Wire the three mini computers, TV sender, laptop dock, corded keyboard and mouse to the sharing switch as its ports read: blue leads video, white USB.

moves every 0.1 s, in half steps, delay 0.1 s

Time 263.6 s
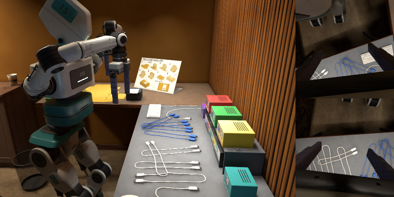C519 R468589505500600500530500595128e414534454 L447578588500600500530500595128e448526661

hold
B504500503
B516500510
B531501520
B544501528
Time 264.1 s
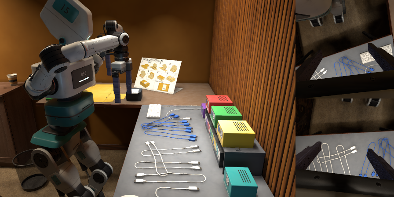C519 R472589505501600500528500596128e417534453 L450577588501600500528500596128e449526661

B553501534
B557502537
B556502537
R501500502 B551502534
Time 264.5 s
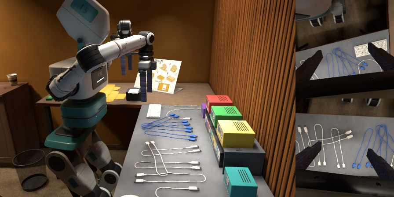C519 R501589510500600500518500598128e449534453 L471578590500600500518500598128e460526663

L498500501 B542501528
B529501519
R496498499 B513500509
L496498499
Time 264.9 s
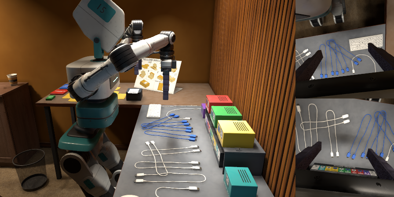C519 R522590515499600500511500599128e477534455 L485578593500600500511500599128e470526665

hold
hold
hold
hold
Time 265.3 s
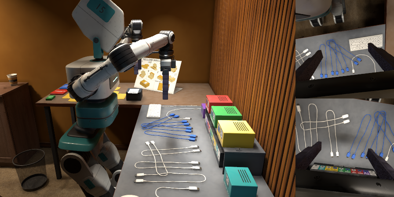C519 R520589515500600500511500599128e478534455 L484578593500600500511500599128e470526665

hold
hold
L499502498498498501500
L496504491495496505500
L492506481490492508500
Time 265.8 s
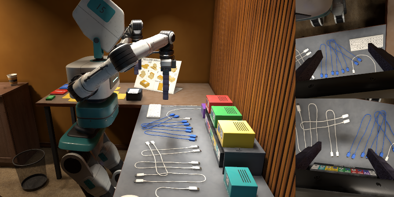C519 R521589515500600500511500599128e478534455 L484578592499600499510501600128e470526665

L489508472485488511500
L484510465482484514500
L482510458478480519500e501514511
L480506449473476524500e500518515
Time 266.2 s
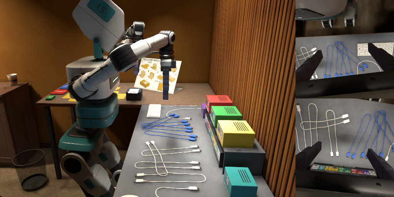C519 R521589515500600500511500599128e478534455 L481580586491599487499513599128e471528666

L480500441468470527500e504524517
L482494435467466533500e506528518
L485486430465460538500e503530519
L491476425464454544500e503534521
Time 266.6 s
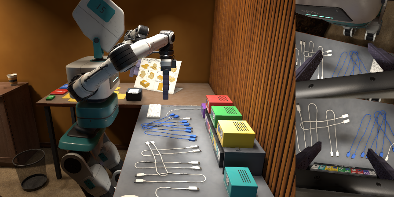C519 R521589515500600500511500599128e478534455 L477579572476588460470532590128e472533669

L501464426462450550500e502536523
L515454427460446558500e500540525
L534446432461442564500e498542524
L554442442463438569500e496542524
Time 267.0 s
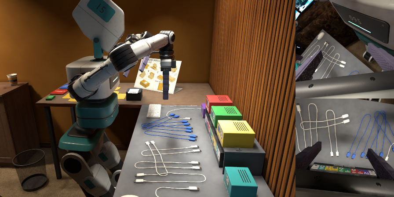C519 R521589515500600500511500599128e478534455 L479571556468560427426533559128e472540674

L576442454464434575500e492542525
L599448470462432581500
L620460490463430585500
L639480513464428590500
